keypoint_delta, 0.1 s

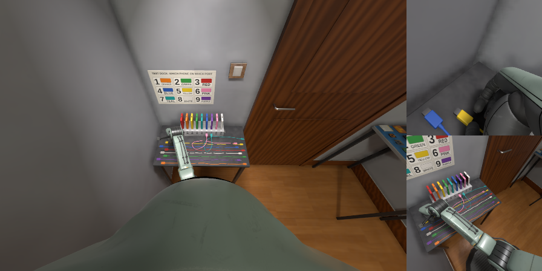R -254 858 549, -22 97 -13, -24 7 97, 9, tips 22 36 128, 23 76 131, 8 53 89, -14 49 79. Base. Camera 1644, 0 82 58, 100 0 0

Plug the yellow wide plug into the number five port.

R500510499499501505501500497t500501500i500500500m499500500r500500500
